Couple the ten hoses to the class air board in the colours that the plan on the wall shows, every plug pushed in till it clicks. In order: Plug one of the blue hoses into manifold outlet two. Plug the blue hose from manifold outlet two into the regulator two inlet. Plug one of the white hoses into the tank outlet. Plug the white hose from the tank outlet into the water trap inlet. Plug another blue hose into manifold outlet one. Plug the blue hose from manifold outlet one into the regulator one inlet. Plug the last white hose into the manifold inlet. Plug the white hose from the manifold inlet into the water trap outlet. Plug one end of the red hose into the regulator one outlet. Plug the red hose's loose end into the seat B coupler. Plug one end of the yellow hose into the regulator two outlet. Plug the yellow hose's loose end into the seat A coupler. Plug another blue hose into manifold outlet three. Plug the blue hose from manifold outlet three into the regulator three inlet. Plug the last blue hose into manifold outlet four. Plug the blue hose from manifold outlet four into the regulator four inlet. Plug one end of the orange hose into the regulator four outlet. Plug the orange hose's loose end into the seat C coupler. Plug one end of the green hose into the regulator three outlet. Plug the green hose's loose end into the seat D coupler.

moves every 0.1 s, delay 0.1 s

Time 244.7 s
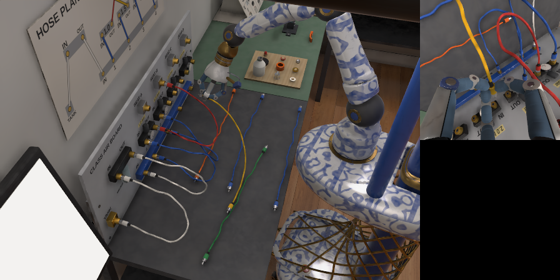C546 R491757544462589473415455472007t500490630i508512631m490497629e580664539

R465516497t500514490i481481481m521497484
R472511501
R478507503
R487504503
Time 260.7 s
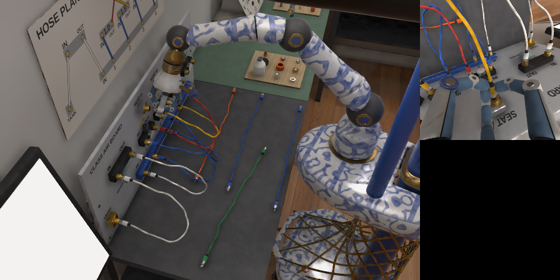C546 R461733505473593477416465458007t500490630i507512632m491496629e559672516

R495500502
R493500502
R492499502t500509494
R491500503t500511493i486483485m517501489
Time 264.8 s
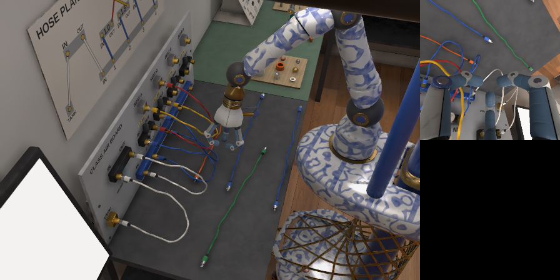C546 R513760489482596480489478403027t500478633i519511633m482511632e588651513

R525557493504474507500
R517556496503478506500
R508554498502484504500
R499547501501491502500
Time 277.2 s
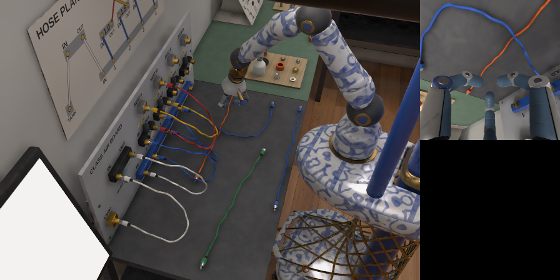C546 R524780571490597523406484530027t500479633i519511632m481511633e573661520

R545501522502536499500
R545501522502536499500
R545502522502536498500
R546503522502537498500
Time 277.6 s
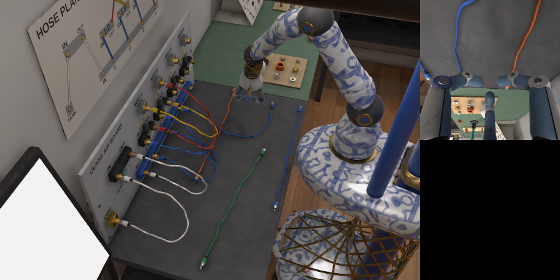C546 R540780579502597526429483568027t500479633i519511632m481511633e573660518

R545506522502536498500
R542514521502532498500
R537522518501526498500
R527529513501516499500
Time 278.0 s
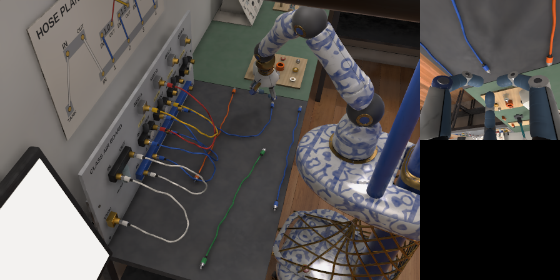C546 R561786588517596523473483595027t500479633i519511632m481511633e569665523

R516531508
R507529503
R502523501500500500500
R500513500500500500500
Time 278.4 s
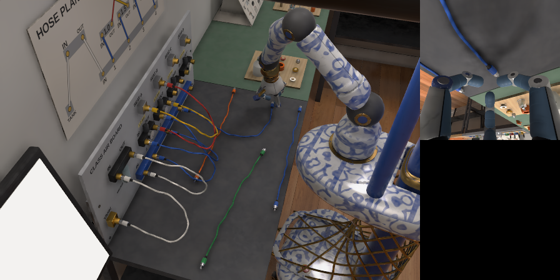C546 R565798590519596522478483596027t500479633i519511632m481511633e564672529

hold
hold
hold
R500500500
R500502500500498500500
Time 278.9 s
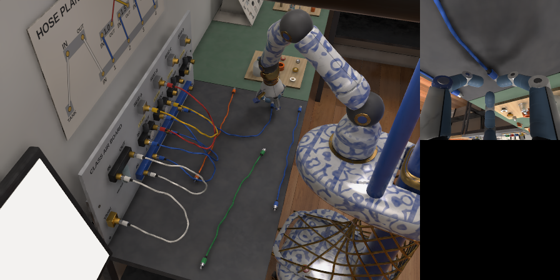C546 R565799590519596522478482596027t500479633i519511632m481511633e563673530

R499504500500497500500
R499506500500497500500
R499506501500496500500
R500506501500496500500
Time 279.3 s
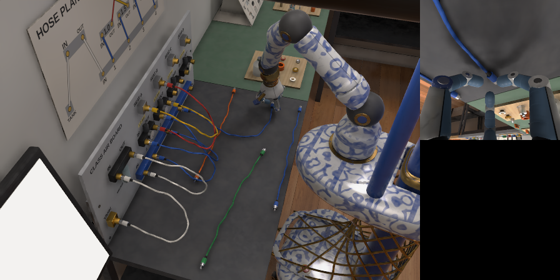C546 R565801590518596523473482595027t500479633i519511632m481511633e563674531

R500505501500497500500
R500505500500498500500
R499504500
R500504500
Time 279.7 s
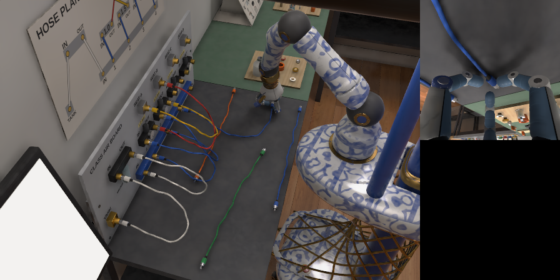C546 R565804590518596523470482594027t500479633i519511632m481511633e562675532

R500505500
R500505500
R500504500
R500504500
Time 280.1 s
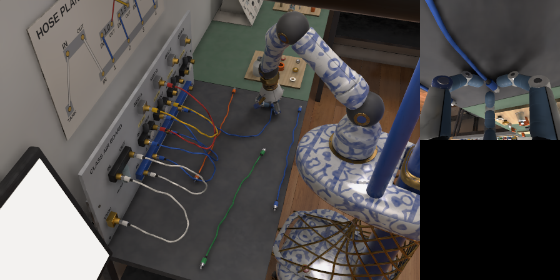C546 R565805590518596523470483594027t500479632i519511632m481511633e561677533

R500499500
Rt500498501
hold
hold
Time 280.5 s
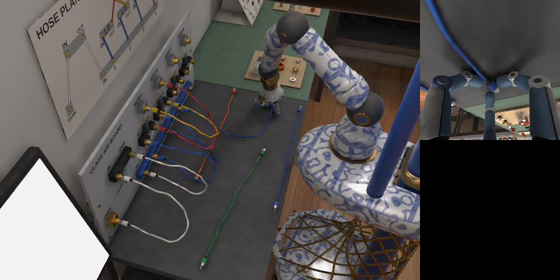C546 R565805590517596523470482594028t500478632i518511632m481511633e562677533

hold
Rt500501500
R500500500t500503500i497499500m503498500
R501501501t500505500i496498500m504498500
R501502501500501500500i496498500m504498500
Rt500504500i496497500m505498500
R500502500t500503501i496497500m504497500
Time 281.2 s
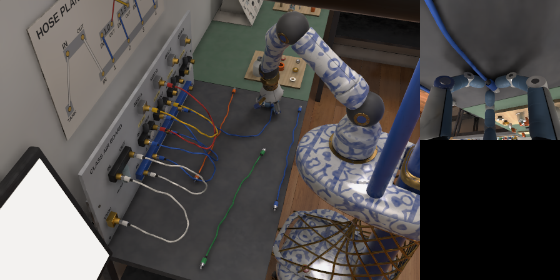C546 R565806590518596523471483594019t500483632i515509632m485509633e561677533

Rt500503501i501500500m500500499
Rt500502499i494496497m506497496
Rt500509494i485491489m515492489
Rt500514490i478487482m522488482
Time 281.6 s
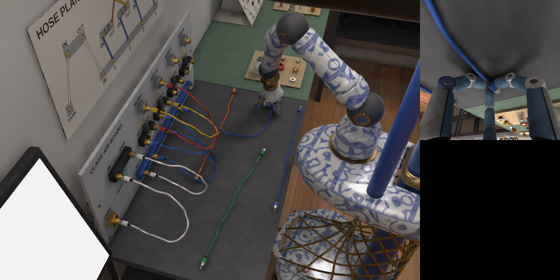C546 R565806590518596523471483594015t500486632i514509632m486507632e561677533

Rt500514489i478487481m522489481
R500499500t500511492i481487484m518496486
R500496500t500508496i488486490m513501493
R500492500t500507496i489486490
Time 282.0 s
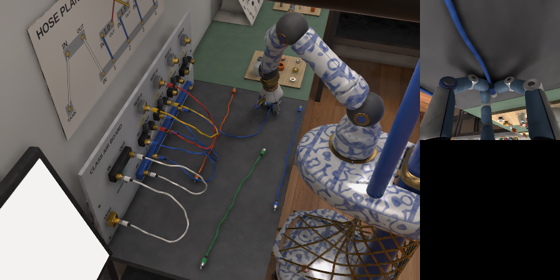C546 R565806590518596523471483594007t500489629i507512630m490497628e561677533

R500488500
R500484500
R500482500
R500482500
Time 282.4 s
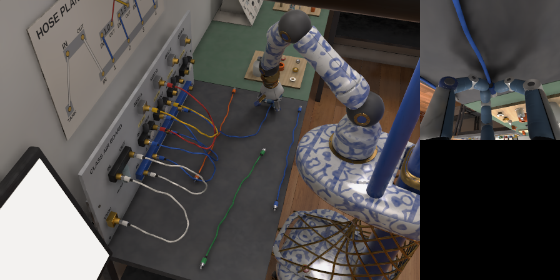C546 R565800590517596523471482594007t500489630i508512631m490497629e564673531

R500489500
R500496500
hold
hold
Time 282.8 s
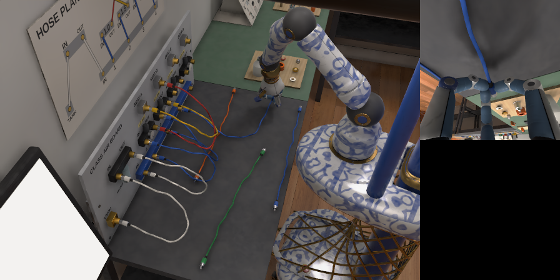C546 R565797591518596523471482594007t500489630i508512631m490497629e565671529

R500490499
R498478499
R493468496499496500500
R486463492499491499500t500508494i487485488m514501491
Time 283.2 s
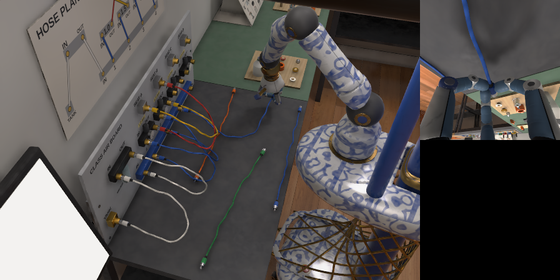C546 R564791590517596523470482594007t500489630i508512631m490497629e569666526

R476460486499481498500t500510493i486484486m516500489
R467459481498471498500t500511492i484483484m518499487
R461460477498466497500t500512491i483483482m519498486
R458463476499465497500
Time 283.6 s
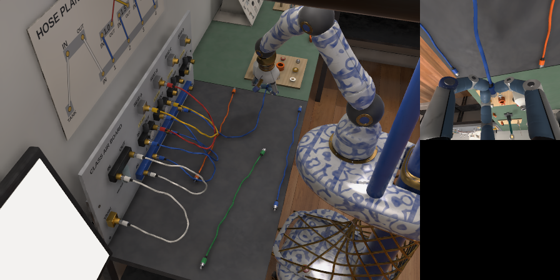C546 R553774584511596526442485580007t500490630i507512631m490496628e578657516

R456464475499464497500
R456465475499464497500
R456466476499464497500
R453469475499464497500
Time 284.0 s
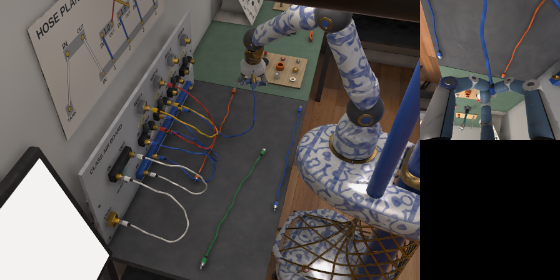C546 R537760575503596529412489546007t500490629i507512631m490496628e584653512

R450478476500464497500
R447489477500464498500
R445502479501464498500
R445513482501465498500
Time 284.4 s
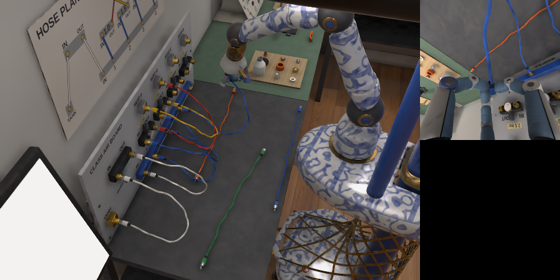C546 R513750564491596527401494489007t500490629i507512631m490496628e580655512

R448520486501472499500t500511492i484481483
R453522489500480500500
R459520493500489501500
R464516497
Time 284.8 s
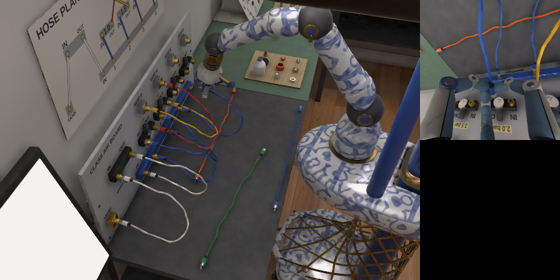C546 R491758558484596523412497453007t500490630i507512631m490496628e567664516

R471512501
R478508503
R488504503
Rt500509494i488483486m515501490
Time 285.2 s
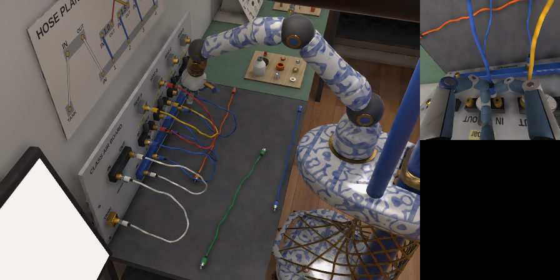C546 R481762558484596523412497452007t500490630i507512631m490496628e561670517

Rt500507495i490484488m514502492
hold
hold
R496500501500500498500
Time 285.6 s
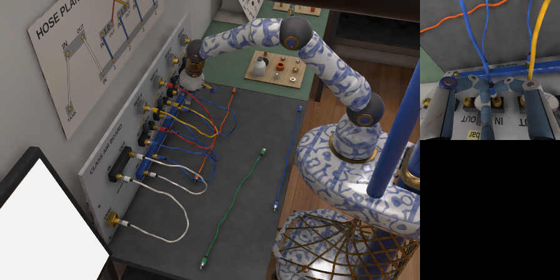C546 R480763559483596523412496452007t500489630i507512631m490496629e560671517

R493500501500499497500
R493501501
R495500501
R495499502500500500500
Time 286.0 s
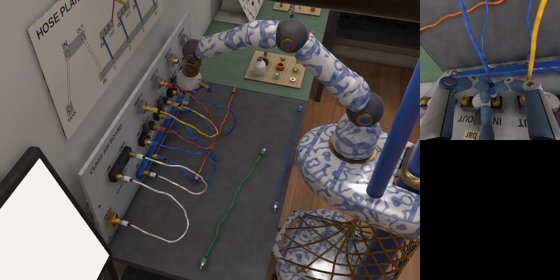C546 R478763559486596523413498451007t500489630i507512631m490496629e558674518

R494500502
R493500502
R492500502t500509494i487484486m515501490
R491500503t500511493i485483484m517501489
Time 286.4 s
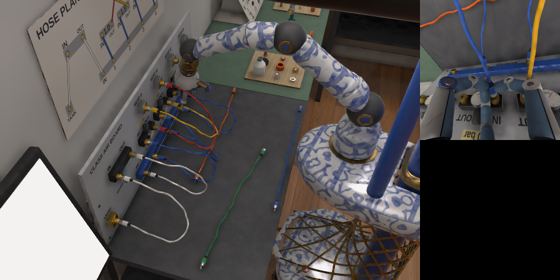C546 R476763560486596523413499452008t500488630i508511631m490496628e556676519

R490500503t500513491i483483482m519500487
R489500503m519500486
R488501503i482485482
R491500502
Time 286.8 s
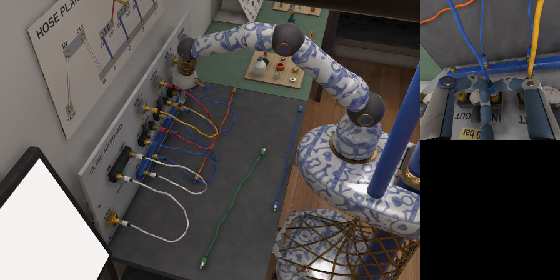C546 R474763561486596523413499452008t500488630i508510631m491495629e555678520

R492500501
R496500500
R499500499
R501500499
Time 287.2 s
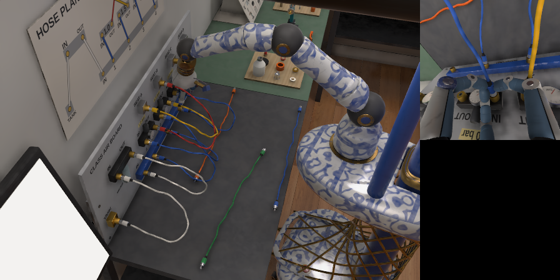C546 R474763561486596523413499451008t500488630i508510631m491495629e555678519

R502500499
hold
hold
hold
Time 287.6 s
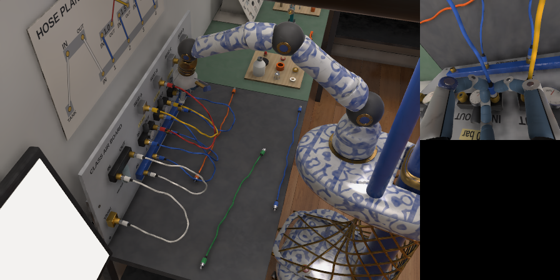C546 R474763560485596523413498451007t500489630i507511631m491496629e556677519

hold
hold
R501499498i484482482m519499485
hold
hold
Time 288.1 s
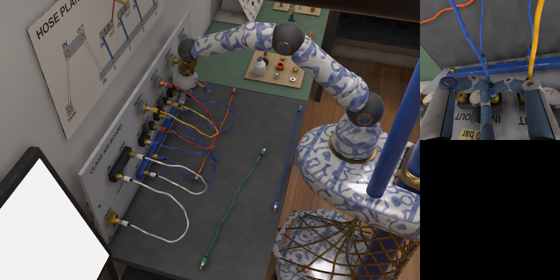C546 R474763560485596523413498451007t500489630i507512631m491496629e556676519

hold
hold
hold
hold
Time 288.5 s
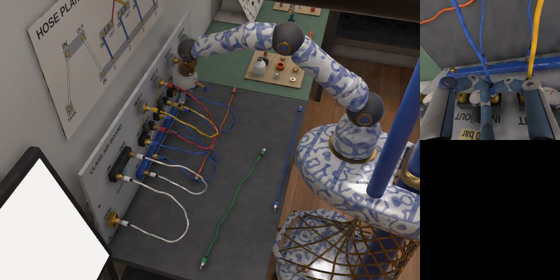C546 R474763560486596523413498451007t500489630i507512631m491496629e556676519

hold
Rt500509494i486488487m513496489
R500500500t500503498i495494496m506500497
R501500500t500499500i500500501m500501500
R502499499t500499500i501500500m499501500
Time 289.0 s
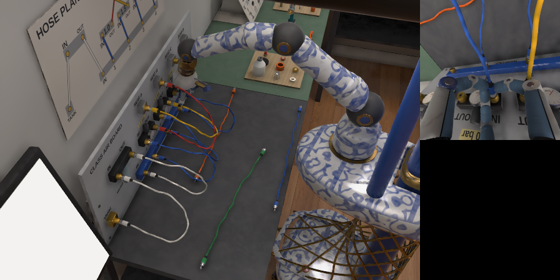C546 R475763560486596523413498451009t500488630i507512632m490496629e556677519

R504499498t500498500i502500500m499501500
R507497498t500498499i503500499m499502499
R509492498t500494500i506501499m495506500
R511488497t500493501i509501500m491511502
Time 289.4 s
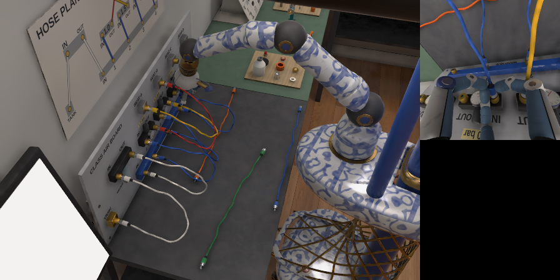C546 R477761559485596523413498451013t500485630i510513631m487498629e558674518

R516487495t500494502i508499501m493511503
R523489494m497508503
R533489493499503499500i503498501m500505501
R543489493499507499500t500499501m500503501
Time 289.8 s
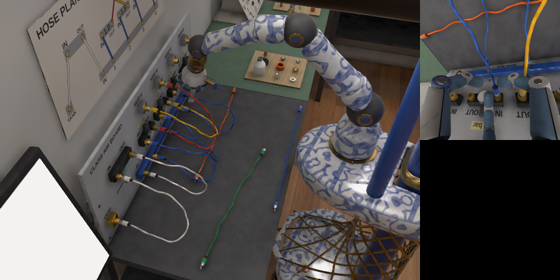C546 R486757557486596523412498453026t500479632i518512632m482509632e566665516

R552493497499517501500
R559498502499527502500
R562506509498533502500
R562512514498535501500
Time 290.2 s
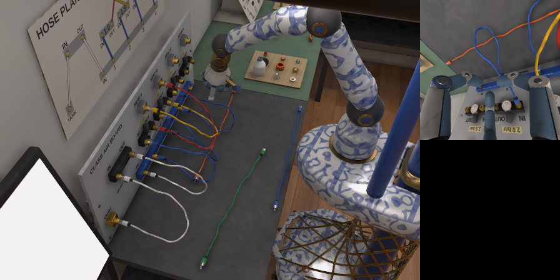C546 R510756557490596525401494484027t500478633i518511632m481511633e580655511

R561516519499536501500
R560518520500536502500e511494495
R560519520500536502500
R559518520501536502500
